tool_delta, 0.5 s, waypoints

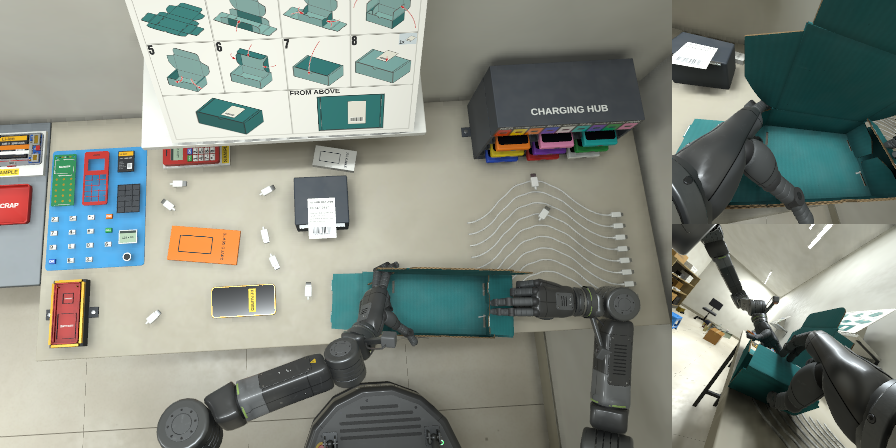R 354 1096 62, -78 62 2, -62 -78 2, 58, tips 15 10 124, 24 83 125, 6 83 125, -10 40 66, -22 39 60. L 154 1118 76, 77 64 8, 20 -12 -97, 96, tips 19 38 105, 21 -130 107, 5 -131 108, -9 -33 67, -19 -33 64. Base. Camera 1984, 0 98 22, 100 0 0

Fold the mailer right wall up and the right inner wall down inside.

R500512530527500500500t500500500i500500500m500501500r500500500l500500500 L496498503501499500500t495498501i501501501m500500500r499500501l501500500 B500500500
